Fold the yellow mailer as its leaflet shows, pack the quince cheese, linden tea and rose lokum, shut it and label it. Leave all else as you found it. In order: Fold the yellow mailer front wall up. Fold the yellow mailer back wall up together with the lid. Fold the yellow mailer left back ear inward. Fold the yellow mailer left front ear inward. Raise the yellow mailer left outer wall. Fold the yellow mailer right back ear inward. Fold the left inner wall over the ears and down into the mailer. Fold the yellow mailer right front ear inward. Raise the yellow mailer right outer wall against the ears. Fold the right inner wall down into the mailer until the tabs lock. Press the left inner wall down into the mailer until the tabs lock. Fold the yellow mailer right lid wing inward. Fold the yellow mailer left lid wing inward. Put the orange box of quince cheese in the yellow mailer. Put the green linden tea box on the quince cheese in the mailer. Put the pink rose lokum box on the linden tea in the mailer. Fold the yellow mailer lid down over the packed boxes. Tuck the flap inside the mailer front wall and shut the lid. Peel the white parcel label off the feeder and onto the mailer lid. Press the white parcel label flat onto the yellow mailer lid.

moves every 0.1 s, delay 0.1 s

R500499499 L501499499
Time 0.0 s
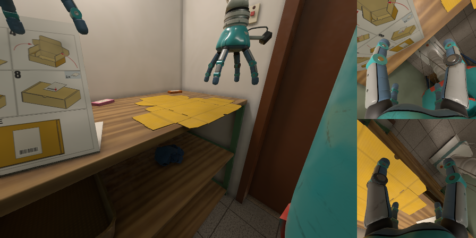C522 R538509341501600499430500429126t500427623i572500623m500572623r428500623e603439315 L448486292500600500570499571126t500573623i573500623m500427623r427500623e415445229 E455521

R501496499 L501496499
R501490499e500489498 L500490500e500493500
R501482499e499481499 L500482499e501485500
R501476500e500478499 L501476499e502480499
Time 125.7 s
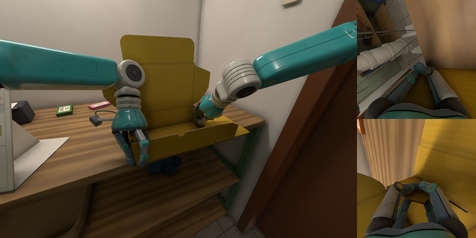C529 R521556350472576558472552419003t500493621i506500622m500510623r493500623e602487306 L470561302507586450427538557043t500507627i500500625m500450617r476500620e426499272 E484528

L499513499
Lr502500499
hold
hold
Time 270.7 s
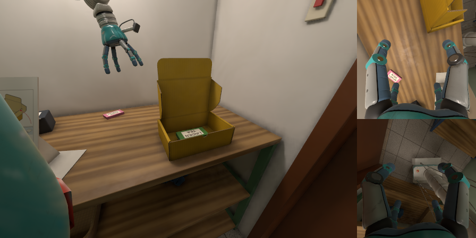C528 R578544215498599488400497497110t500439623i561500623m500561623r438500623e623475165 L445514376525597499578479440126t500571623i571500623m500430623r429500623e391452318 E543527

L472530529501484497500
L472531527501484497500
L471531526502483497500
L471531526503483496500
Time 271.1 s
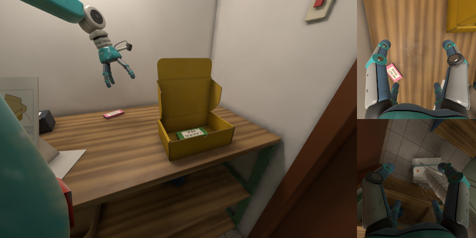C528 R578544215498599488400497497110t500439623i561500623m500561623r438500623e623475165 L433528389529596507589476462126t500571623i571500623m500430623r429500623e392456321 E543527

L470531524504483495500
L468531522505483495500
L466530520507483494500
L466528517508483494500e502509504
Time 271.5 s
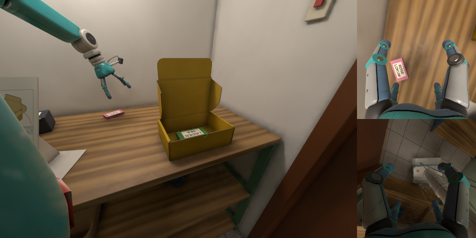C528 R578544215498599488400497497110t500439623i561500623m500561623r438500623e623475165 L419542400533592522594470483126t500571623i571500623m500430623r429500623e393461324 E543527

L474519511507487495500e500506501
L486508506505493497500e500503501
L490505501503495498500e498502499
L492503502503496498500e497503498
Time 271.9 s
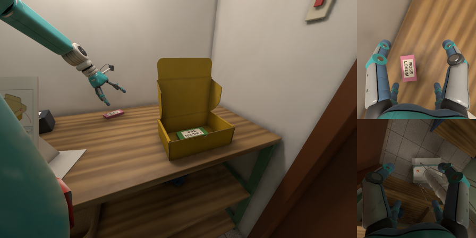C528 R578543215498599488400497497110t500439623i561500623m500562623r438500623e623475165 L412548403534588533594466493126t500571623i571500623m500430623r429500623e393463324 E543527

L490504502503496498500e495506497
L491505502503496498500e494509498
L491505501503496498500e492509495
L491504502503496497500e491512495
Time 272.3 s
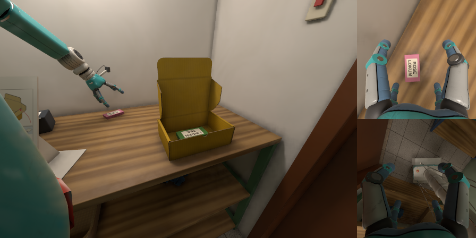C528 R578543215498599488400497497110t500439623i561500623m500561623r438500623e623475165 L407550405535585540593463498126t500571623i571500623m500430623r429500623e390466322 E543527

L491504502502495497500e491512493
L492503501502496498500e493508494
L495500500
hold
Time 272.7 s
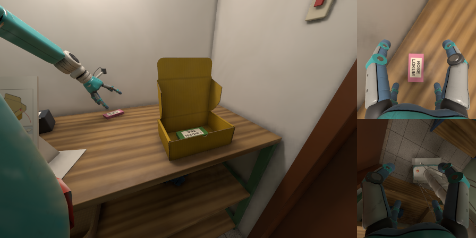C528 R578543215498599488400497497110t500439623i561500623m500561623r438500623e623475165 L404552405535583544592460502126t500571623i571500623m500430623r429500623e388469321 E543527

hold
hold
L505509506500501500500t500491500i492500500m500508500r508500500
L510519512t500487500i489500500m500512500r511500500e504532508
L510523513500501500500t500488500i489500500m500512500r511500500e506536506
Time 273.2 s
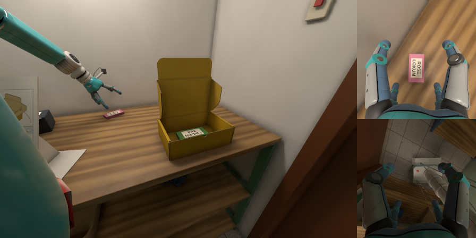C528 R578543215498599488400497497110t500439623i561500623m500562623r438500623e623475165 L405553407535583543592460501125t500569623i569500624m500431623r431500624e388472321 E543527

L507522511t500492500i490500499m500511500r510500499e508532506
L506519507t500495500i491500500m500504500r509500500e508527505
L504516504t500495500i496500500m500504500r504500500e506523502
L502517502i500500499m500500499r501500500e505522500
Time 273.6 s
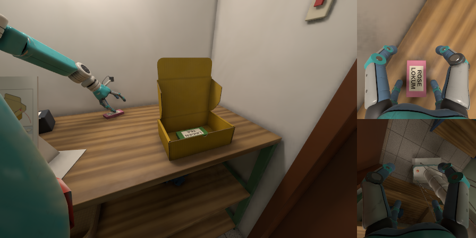C528 R578543215498599488400497497110t500439623i561500623m500562623r438500623e623475165 L409563411536583543592460500098t500556623i555500623m500445623r445500623e391486324 E543527

L501516501t500501501i492500500m500509500r508500500e506518502
L500509500t500502500i498500500m500503500r502500500
L499502499t500499500i496500500m500505500r504500500
L498500498t500489499i487500499m500513499r512500499
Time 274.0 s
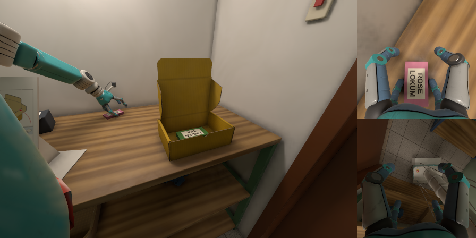C528 R578544215498599488400497497110t500439623i561500623m500562623r438500623e623475165 L409570412536583543592460500092t500555624i550500623m500450623r450500623e393493324 E543527

Lt500498500i498500500m500502500r501500500
L499500499t500499500i503500500m500496500r497500500
L499499499t500503500m500493500r494500500
Lr495500500
